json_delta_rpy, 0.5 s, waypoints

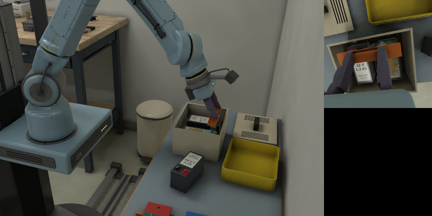R 599 -5 119, 48 0 -88, 0 -100 0, 38. Camera 693 -795 544, -26 84 -47, 95 30 1

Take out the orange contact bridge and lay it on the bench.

{"arm": {"position": {"x": -60.2, "y": 117.7, "z": 9.7}, "rotation": {"roll": -0.1, "pitch": 0.6, "yaw": 0.5}, "grip": 0.00}}
